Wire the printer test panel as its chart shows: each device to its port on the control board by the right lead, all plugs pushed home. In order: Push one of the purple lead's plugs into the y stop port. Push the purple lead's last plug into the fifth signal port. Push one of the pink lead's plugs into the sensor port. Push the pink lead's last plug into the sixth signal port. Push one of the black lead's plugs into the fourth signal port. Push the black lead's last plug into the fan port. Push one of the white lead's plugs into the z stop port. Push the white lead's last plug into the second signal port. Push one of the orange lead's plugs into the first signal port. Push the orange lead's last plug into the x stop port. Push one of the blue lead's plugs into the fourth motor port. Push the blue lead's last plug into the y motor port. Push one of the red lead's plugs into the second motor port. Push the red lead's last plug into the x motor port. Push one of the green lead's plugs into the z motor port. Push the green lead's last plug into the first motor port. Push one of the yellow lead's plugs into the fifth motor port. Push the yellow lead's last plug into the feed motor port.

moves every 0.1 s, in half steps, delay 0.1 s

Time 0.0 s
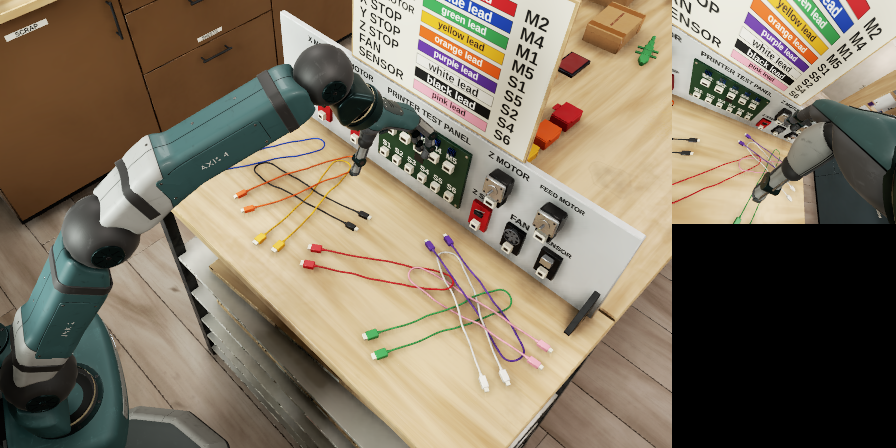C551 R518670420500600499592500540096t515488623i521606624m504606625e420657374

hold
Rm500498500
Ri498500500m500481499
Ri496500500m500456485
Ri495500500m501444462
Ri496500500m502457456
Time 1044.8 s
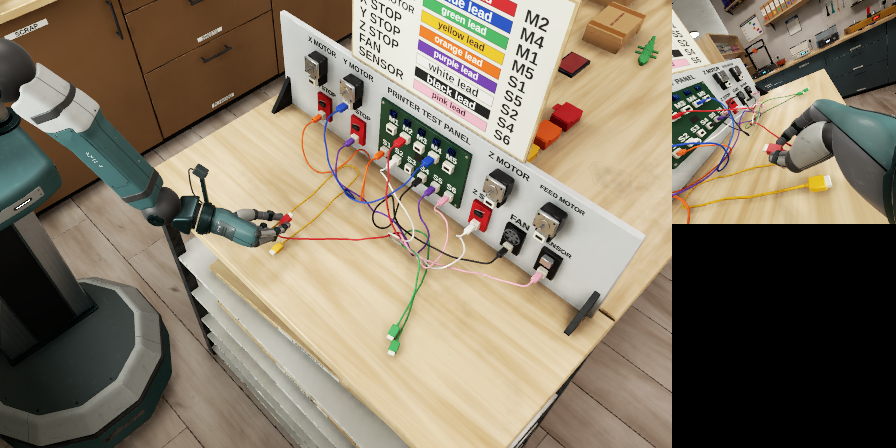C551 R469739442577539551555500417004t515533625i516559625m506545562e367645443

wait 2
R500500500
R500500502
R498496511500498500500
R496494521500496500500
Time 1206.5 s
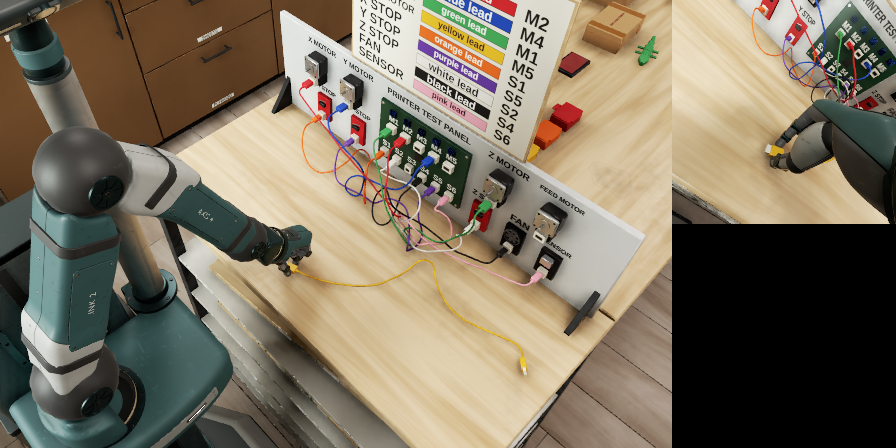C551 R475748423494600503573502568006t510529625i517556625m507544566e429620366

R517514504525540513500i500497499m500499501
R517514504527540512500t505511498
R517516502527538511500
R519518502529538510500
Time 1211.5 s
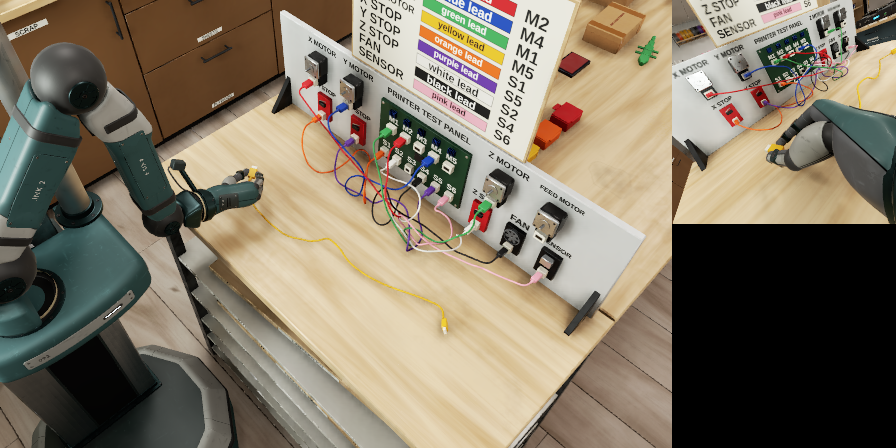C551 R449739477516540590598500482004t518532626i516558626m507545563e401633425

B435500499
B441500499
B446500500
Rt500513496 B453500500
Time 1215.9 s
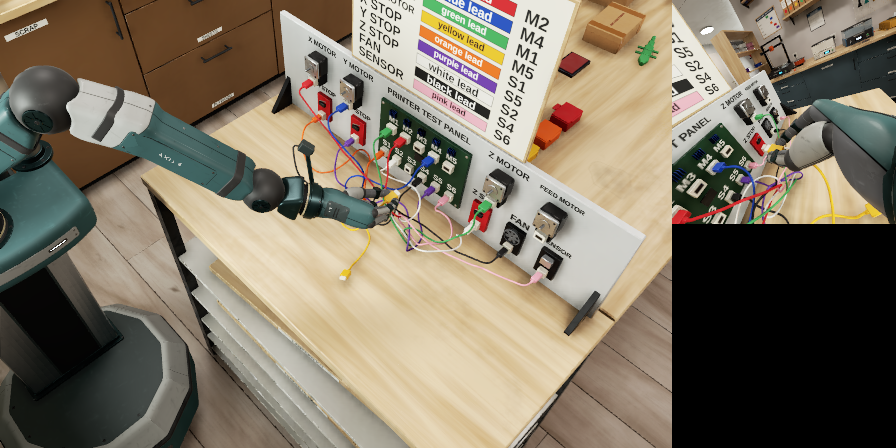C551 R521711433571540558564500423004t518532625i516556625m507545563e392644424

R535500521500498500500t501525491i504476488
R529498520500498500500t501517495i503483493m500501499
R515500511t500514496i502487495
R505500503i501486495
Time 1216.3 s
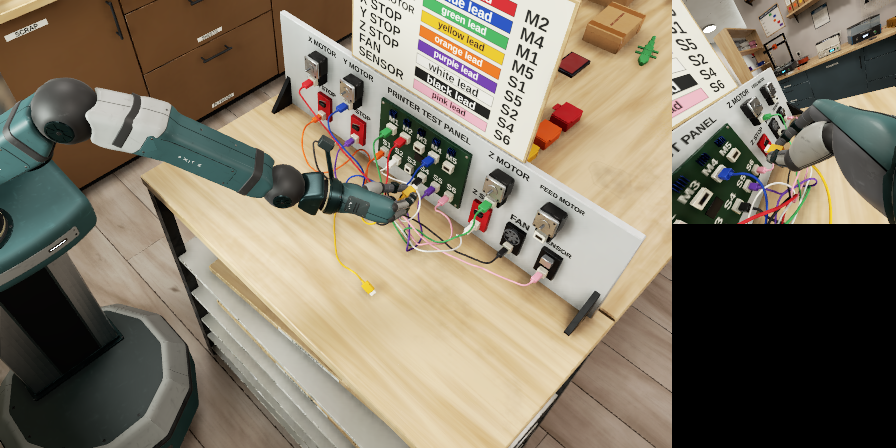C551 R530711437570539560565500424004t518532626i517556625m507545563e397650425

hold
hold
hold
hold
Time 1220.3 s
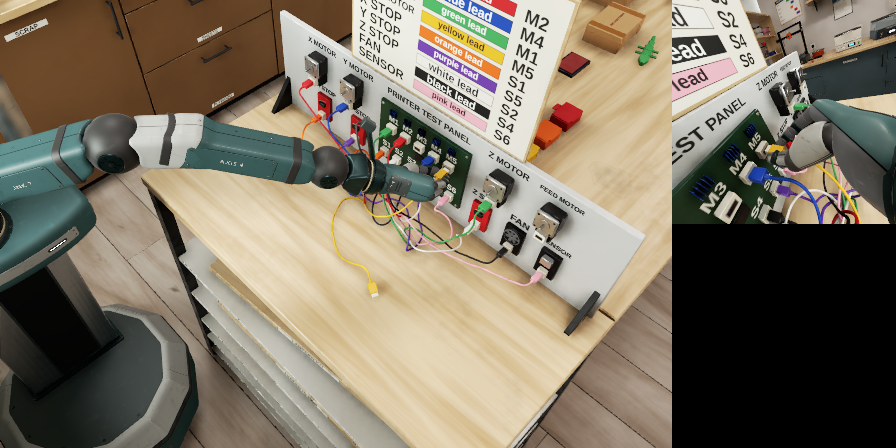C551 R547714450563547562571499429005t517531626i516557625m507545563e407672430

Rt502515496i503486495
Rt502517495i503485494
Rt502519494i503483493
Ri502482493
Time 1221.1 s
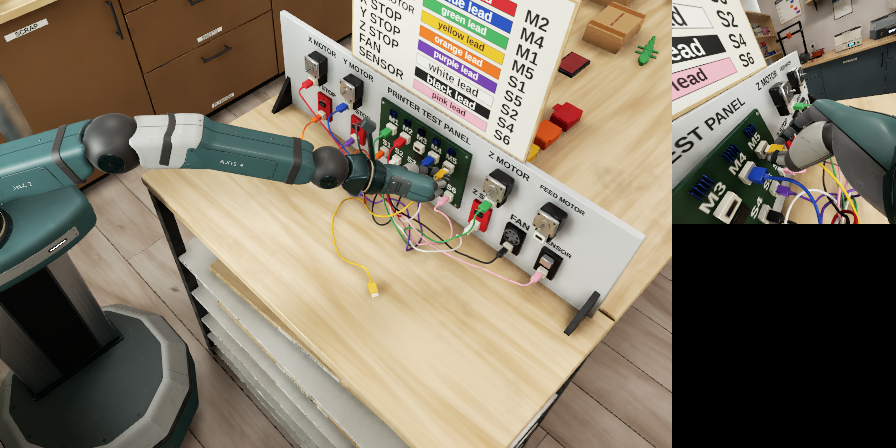C551 R547714450562547562571500429004t517532625i521557626m507545563e407672430

hold
R501498506t506520494
R503500505502500502500
R505500505503500503500t506521493i503481492
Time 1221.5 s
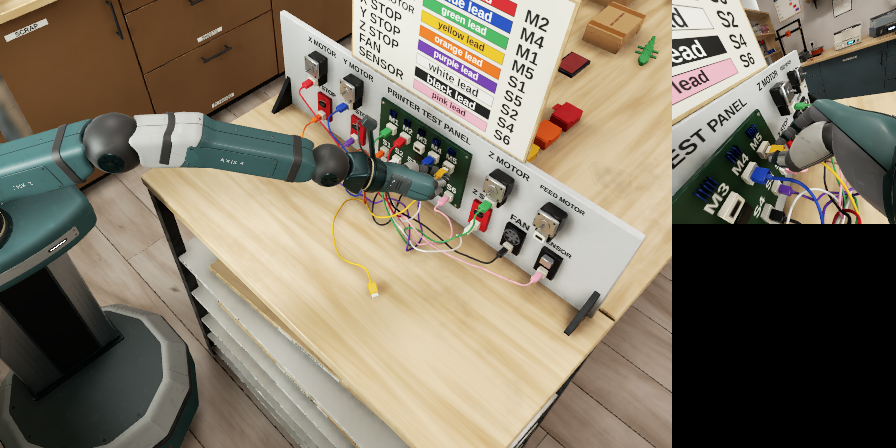C551 R547713451562547563571501429004t516532625i517557625m507545563e407672430

R505500505503500503500
R506500507502500502500
R506500507502500502500
R506500507502500502500
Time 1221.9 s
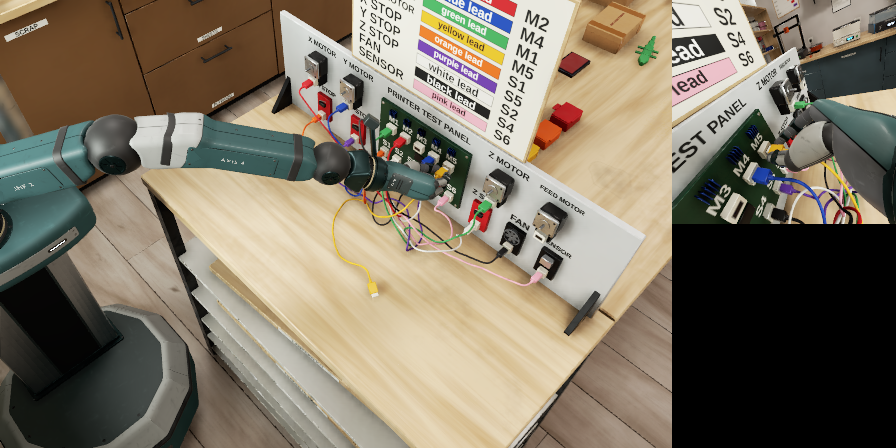C551 R547713451562547563570504429004t517532625i519557625m507545563e407673430

hold
hold
hold
R504500509505502505500t506529489i503472485
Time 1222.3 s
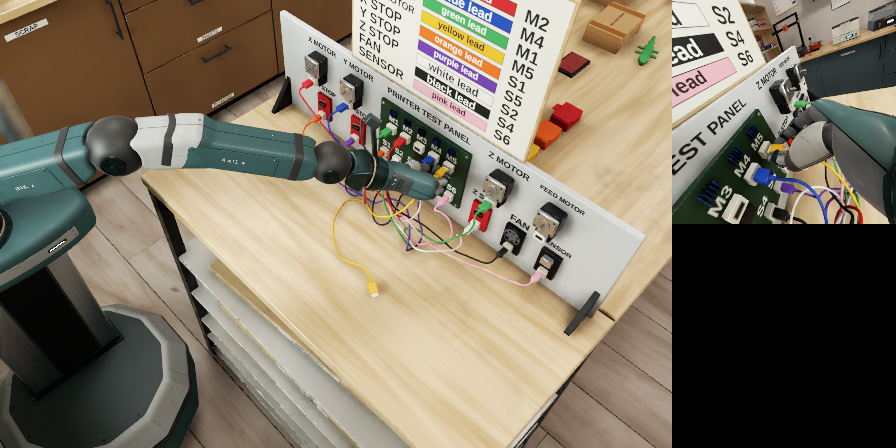C551 R547713451561547564570505429004t517532625i519557625m507545563e407673430

R503500512510504508500t507532487i504469483
R503502512t507533486
R506504509i506470484
R508502508495498497500t508533486
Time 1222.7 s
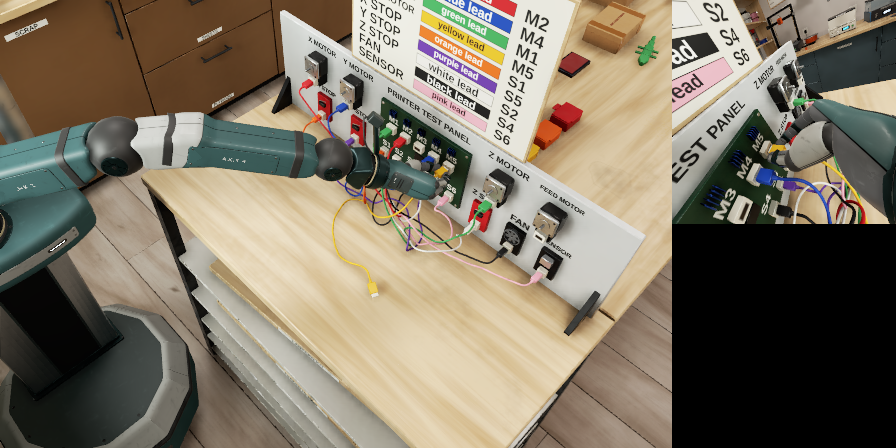C551 R547713452561546564568511428004t517532625i516556625m507545563e407674431

R508502510492496492500
R507500513492494492500
R505498515495496495500
R506502517500498500500
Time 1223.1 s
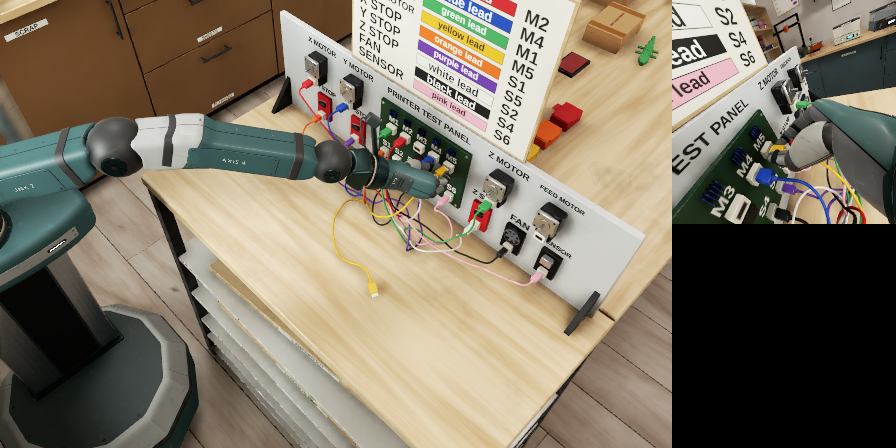C551 R548713452561547564570504429004t517532625i516556625m507545563e408674431

R503504516505502505500
R503504514510504510500
R505506511512504510500
R505504511508504507500
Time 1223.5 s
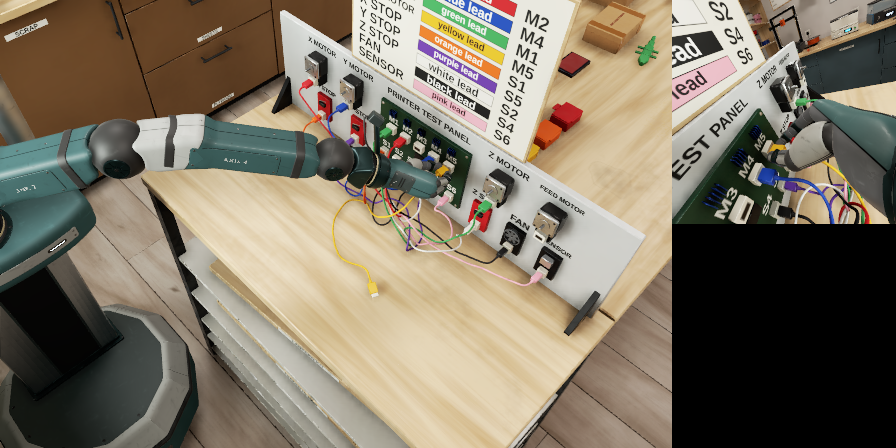C551 R548713453561547565569510428004t517533625i516557625m507545563e408675431

R505502511502500502500
R505502511498498498500
R505502511495496495500
hold
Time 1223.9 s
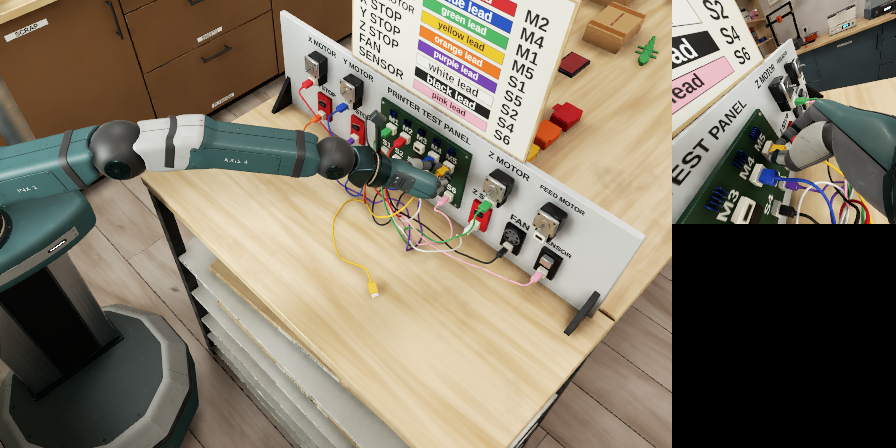C551 R548713453561546565568511428004t517533625i516557625m507545563e408676431

hold
hold
R502502508498498498500t504517495i503484494
R499502504495498495500t499500500i500499500
R498502500492498493500t500498500i500502500
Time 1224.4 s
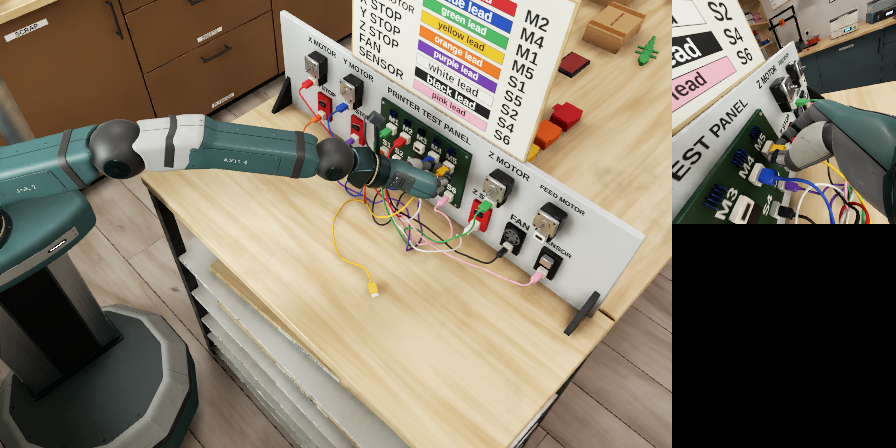C551 R548713452561547564569509428004t518532625i516557625m507545563e408675431

R497504497495498495500t500496500i499503500
Rt500494499i500505499m500500502
R499502496498500498500t499496499i500506499m500498506
R499498496t498498499m500499504
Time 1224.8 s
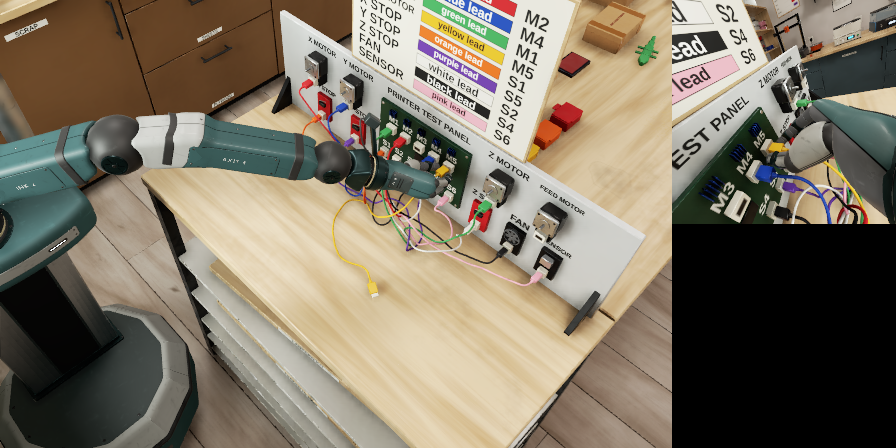C551 R547714453561547564570504429009t517529625i516561625m507545563e407673431

Rt498500500i500502500m499499507
Ri499500501m499500505
Rm499500505
hold
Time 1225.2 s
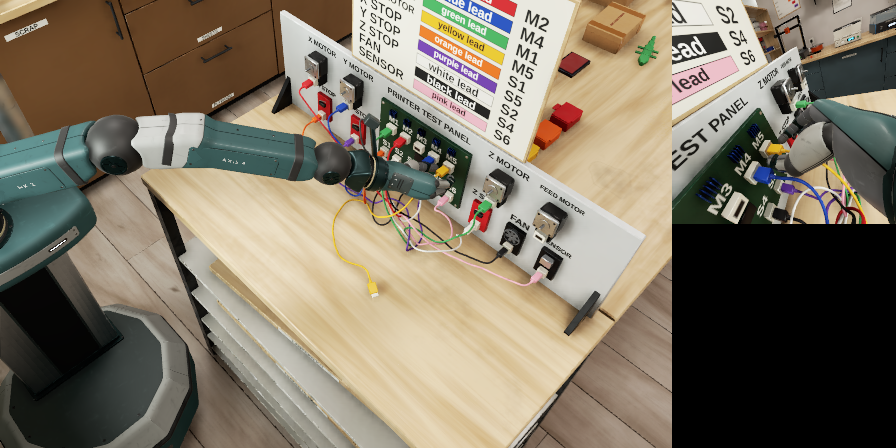C551 R547714452562547563571503429013t516528624i516566625m506544570e407673431

R500500502m500500502
hold
hold
R490488492
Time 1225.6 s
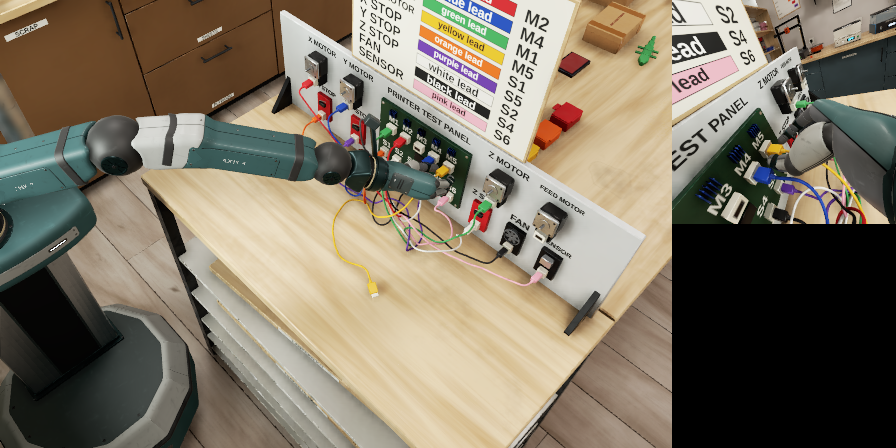C551 R548714452562547563571503429012t515528625i515565626m506544574e407674431

R480478484500502500500t500497500i500503500
R468468476
R460466474502504502500
R443460472508506508500
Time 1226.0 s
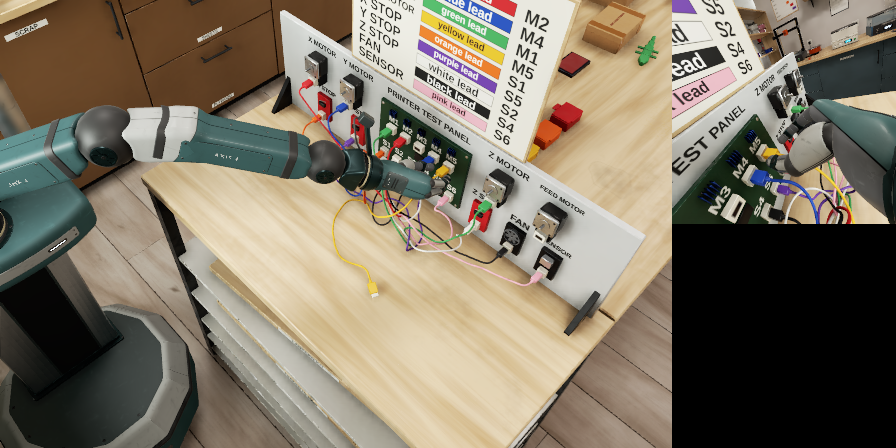C551 R544710449562547563570503428015t515526625i515567626m506544574e405666429

R429458473514510519500
R419464477524516536500
R417480485533522548500
R418498491534528554500
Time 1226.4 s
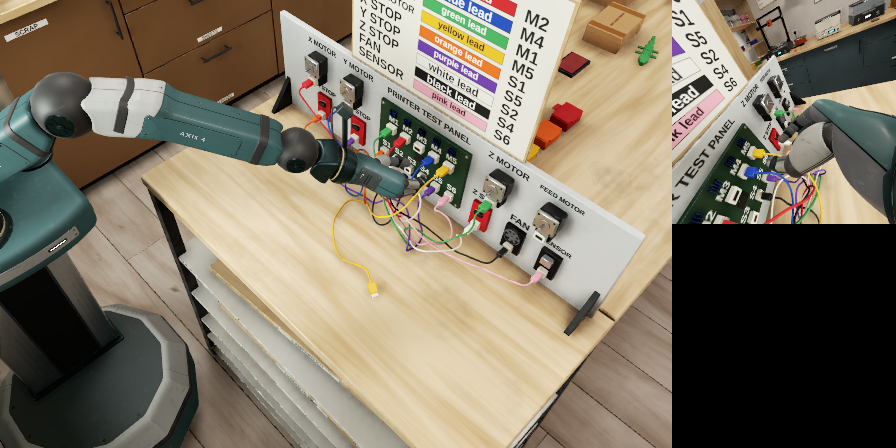C551 R530702443561548563562519424016t515525625i515568626m506544574e394647427

R419512493533532556500
R419530495531534557500
R421542497527538558500
R423546496523540557500
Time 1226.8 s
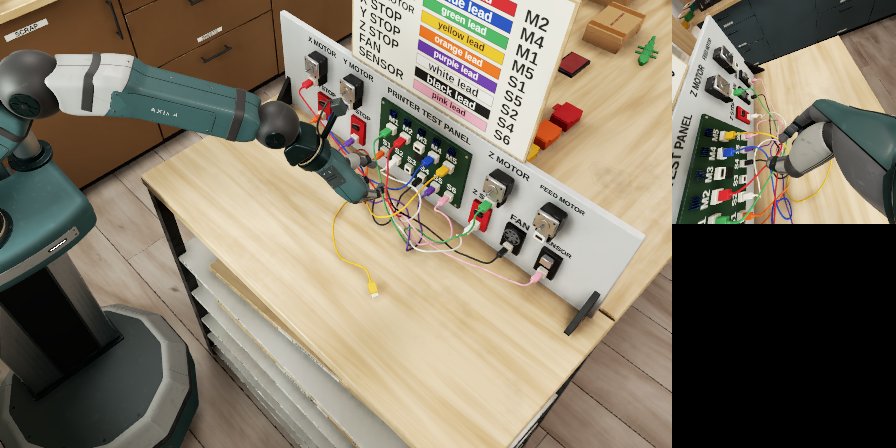C551 R515703441556554563535553423016t515525625i515568626m506544574e387639427

R425544496518542555500
R425538496514542556500
R425532496510544557500
R426528498506546556500
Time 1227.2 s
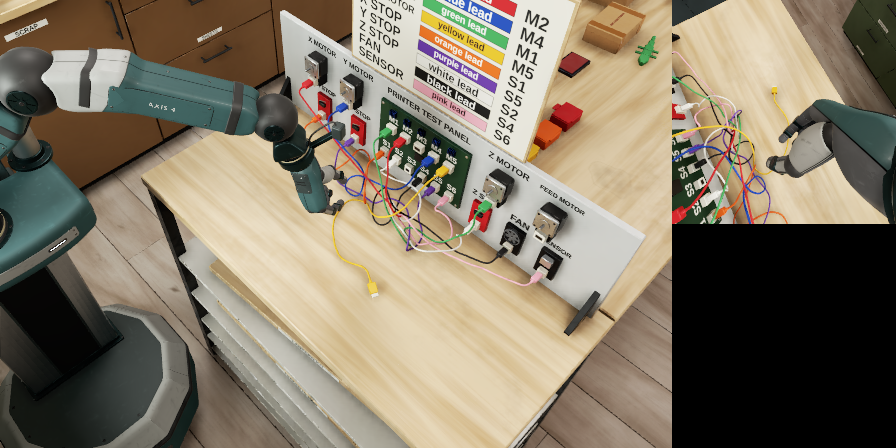C551 R497714440549568555483569430016t515525625i515568626m506544574e387638427

R426524498500546555500
R426524500495544554500
R430524499491544553500
R433524500485544554500
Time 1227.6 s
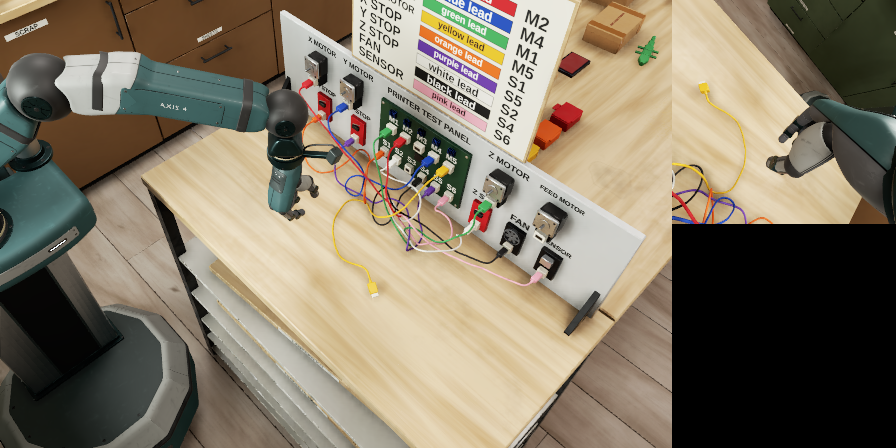C551 R481720438536584541437554444016t515525625i515568626m506544574e390642429

R434524500481542553500
R439526501478538550500
R447524499479532544500
R461518500483522534500
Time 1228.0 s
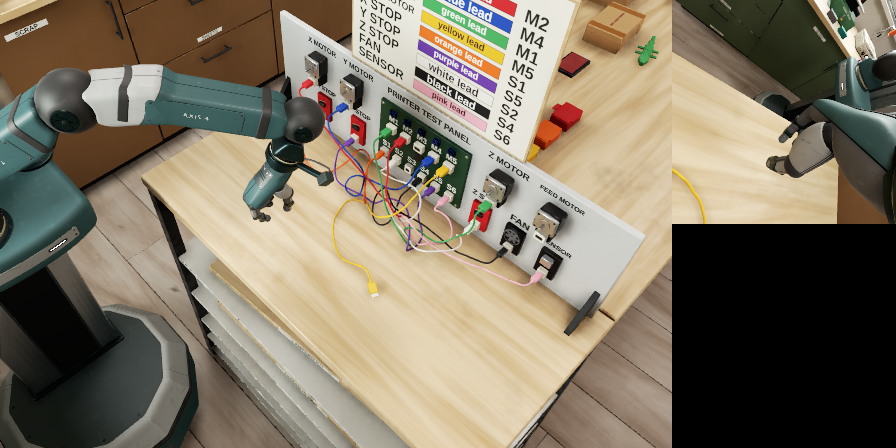C551 R466725437513597522409520464016t515525625i515568626m506544574e397651431

R473512500487514523500
R486508501492508512500
hold
hold
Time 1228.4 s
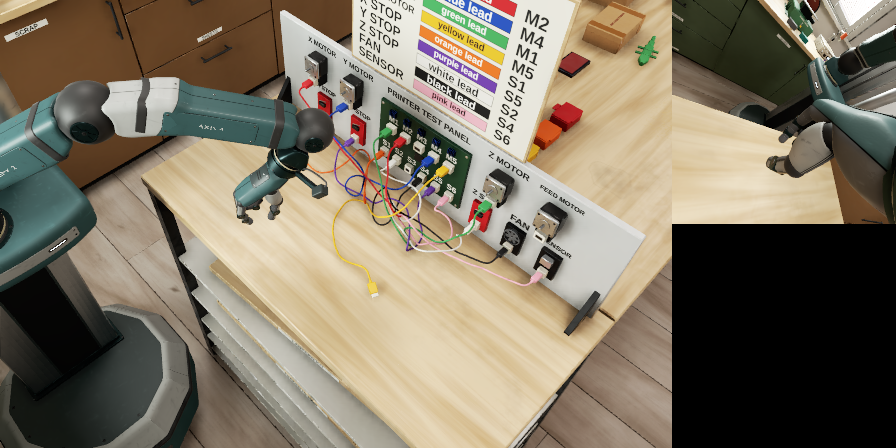C551 R459728437498599511403501474016t515525625i515568626m506544574e400657432

hold
B502500500
B510500500
B521500500
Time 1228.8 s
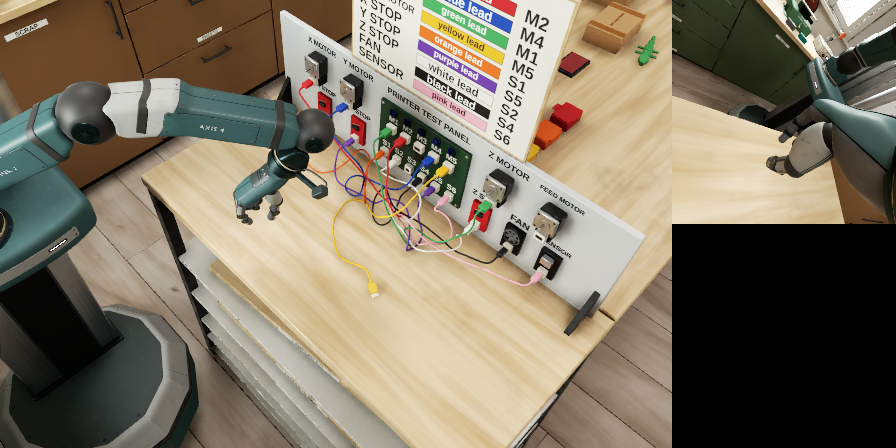C551 R459728437498599511403500474016t515525625i515568626m506544574e401657432

B533500500
B543500499
B552500499
B559500500
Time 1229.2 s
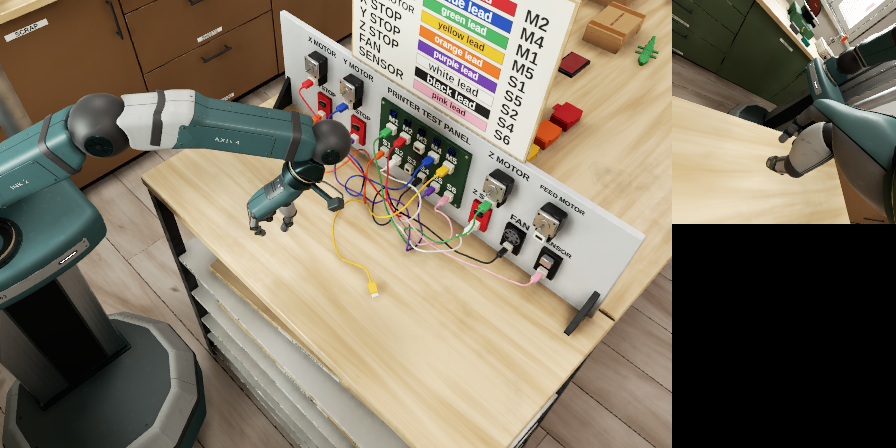C551 R468728428498599511403500474016t515525625i515568626m506544574e409657423

B565500500
B568500500
B569500500
B568500500
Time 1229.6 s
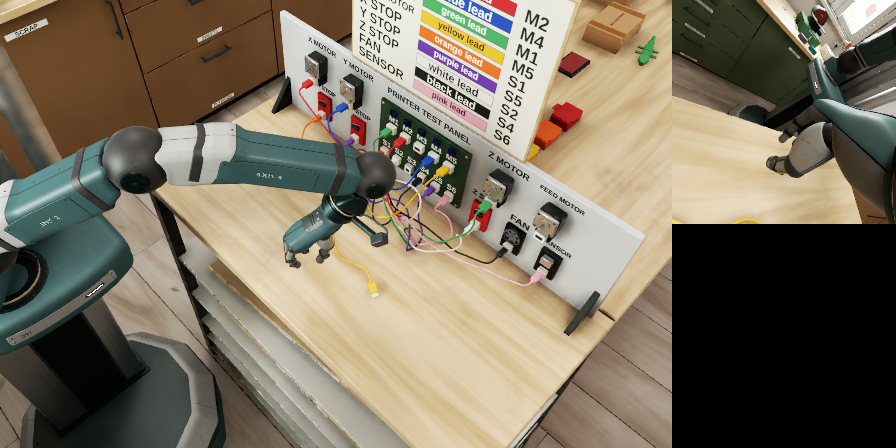C551 R486728408498599511403500474016t515525625i515568626m506544574e428657404

B564500499
B559500499
R498498500 B552500500
B544500500
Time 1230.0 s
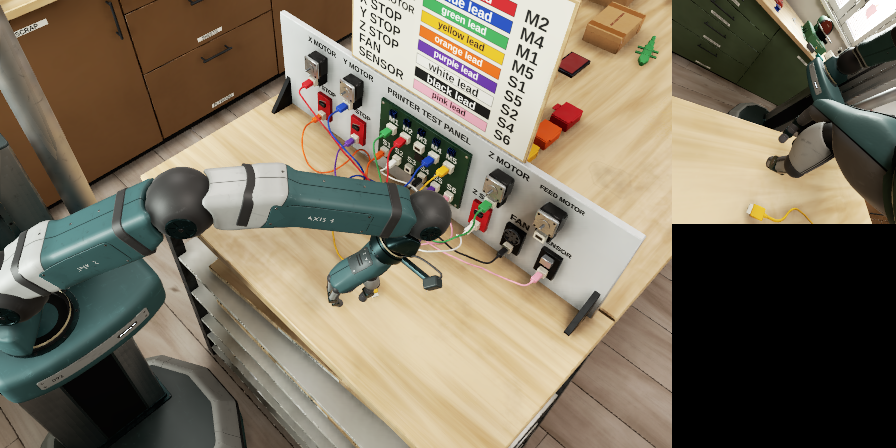C551 R505728388497599511403500474016t515525625i515568626m506544574e446657384

B534500500
B523500500
B512500500
hold
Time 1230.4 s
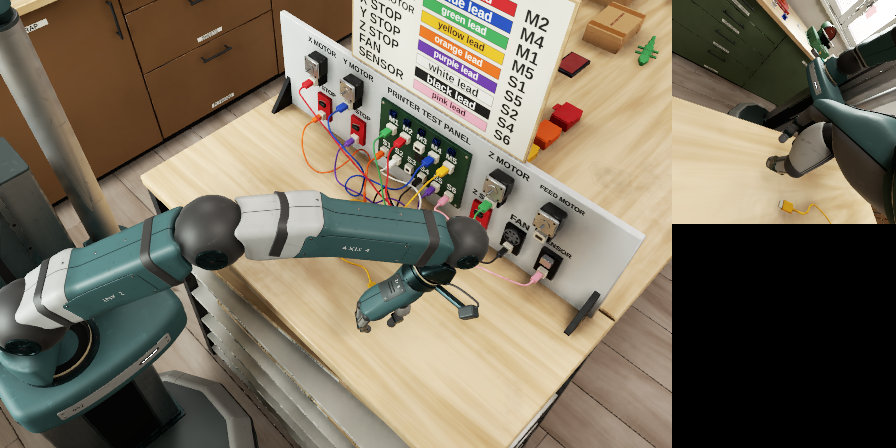C551 R516728377497599511403500475016t515525625i515568626m506544574e457657373

hold
hold
hold
R497502513500496500500
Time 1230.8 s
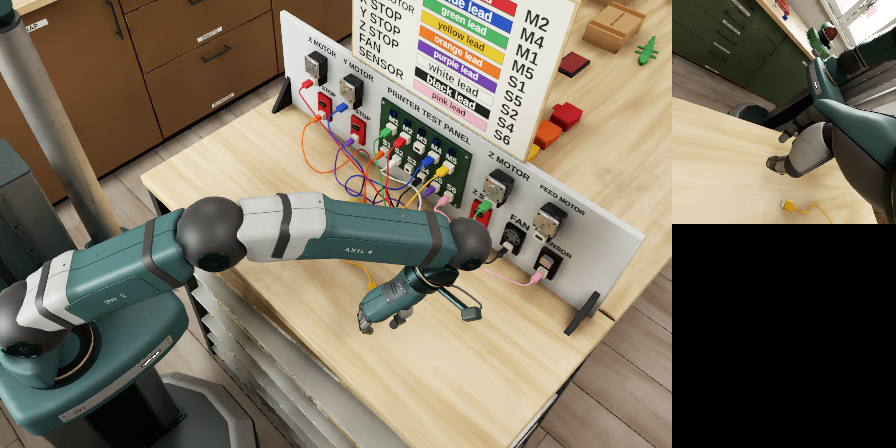C551 R516728377498599511403500475016t515525625i515568626m506544574e458657372

R493506532500492500500
R488510558500488500500
R486514577500484500500
R487518593500480500500
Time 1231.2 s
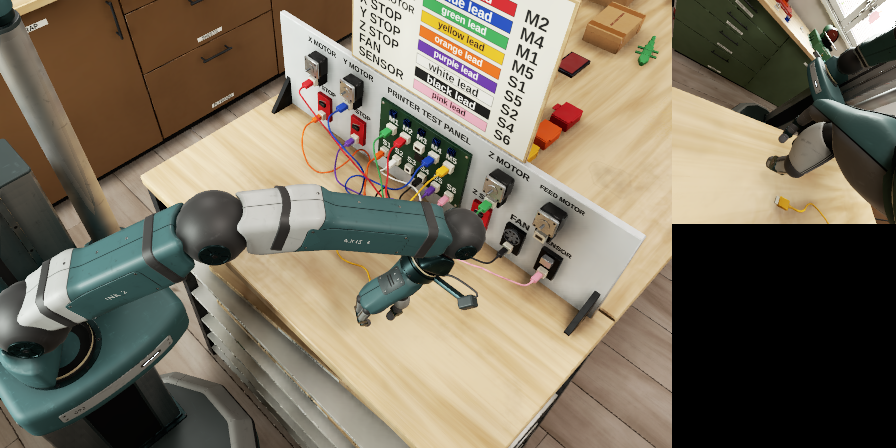C551 R515729383497599511405500470016t515525625i515568626m506544574e457657376

R490522603500478500500
R494526595500480500500
R499526580500482500500
R502520555502488500500
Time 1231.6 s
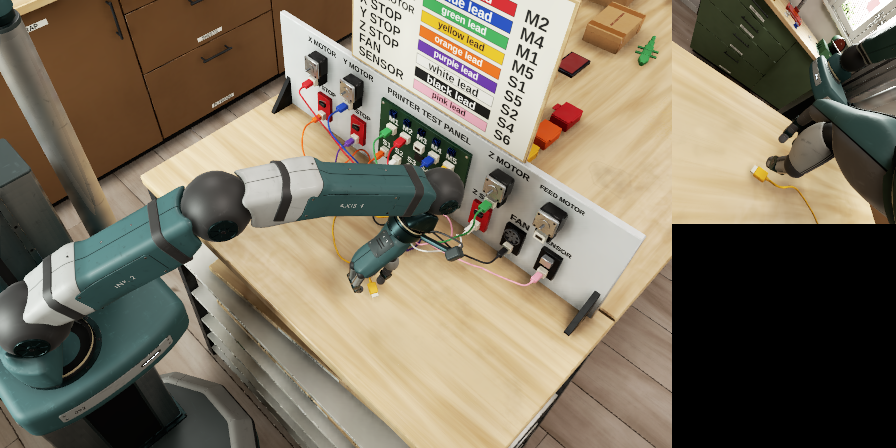C551 R512733402495599510410500457016t515525625i515568626m506544574e456661388

R501514534502492500500
R501508514
R500502502
hold
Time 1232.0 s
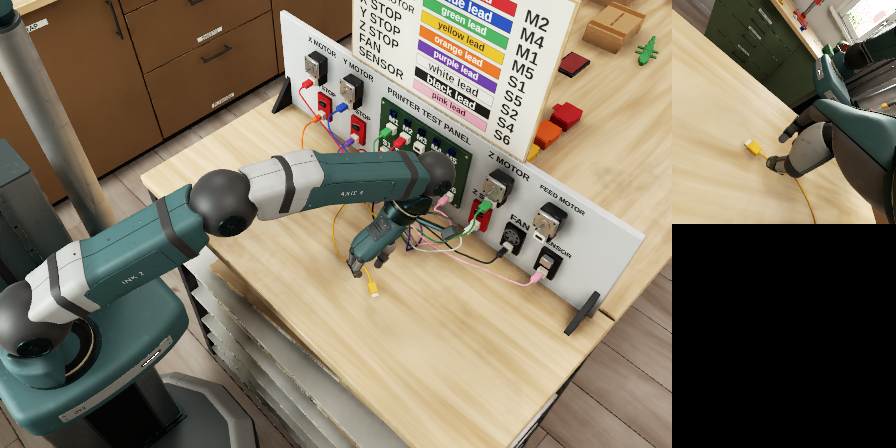C551 R512737413495599510413500450016t515525625i515568626m506544574e457666393

hold
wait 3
R500500498
hold
hold
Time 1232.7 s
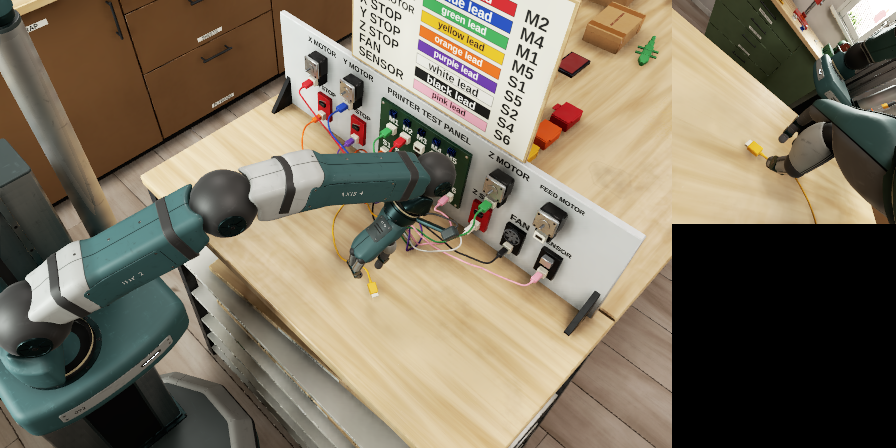C551 R512737413495599510413500450016t515525625i515568626m506544574e457666393

hold
R507516492
R512530487500502502500
R514538487500504502500
R508534492
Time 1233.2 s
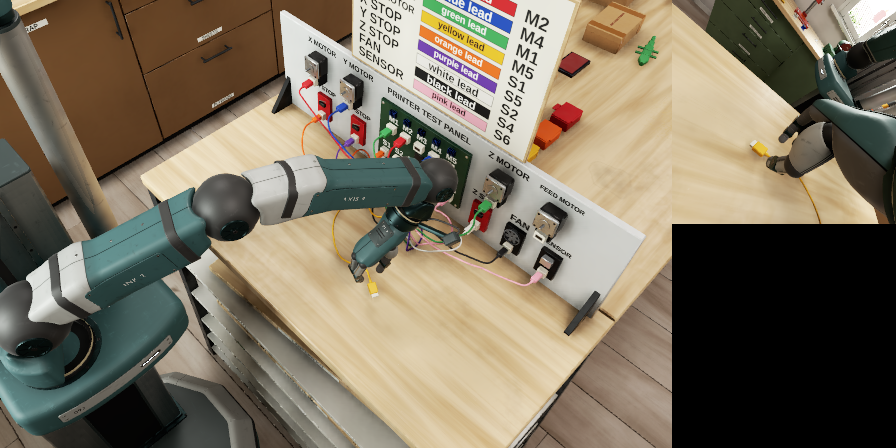C551 R513739412494599510413500450016t515525625i515568626m506544574e458669392

R503530495
R500526498
hold
hold
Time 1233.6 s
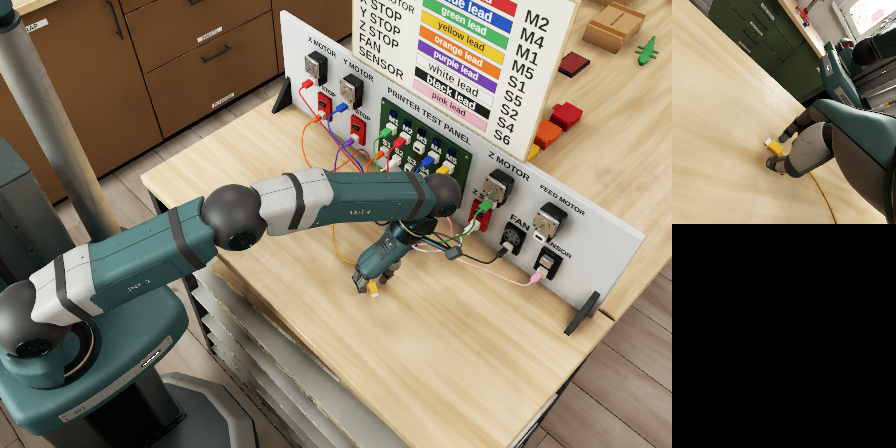C551 R515747410494599510413500452016t515525625i515568626m506544574e460673392

R498500500
Rt500507500i500493500
hold
Ri501493500
